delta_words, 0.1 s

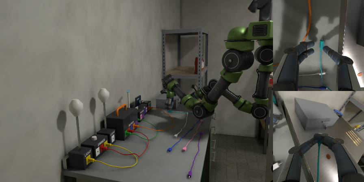R 400 431 1742, -41 43 80, 67 -45 59, 0, tips 0 -9 145, 12 -3 142, -12 15 147. L 237 485 1681, -7 100 5, 54 0 84, 23, tips 0 21 146, 12 -19 147, -12 -19 147. Base. Camera 526, -1 20 98, 100 4 0

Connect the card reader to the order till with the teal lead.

R right 2 down 33 away 23 ccw 2t500513494i500498499m500478490 L right 0 open 1t500500500i500500500m500500500
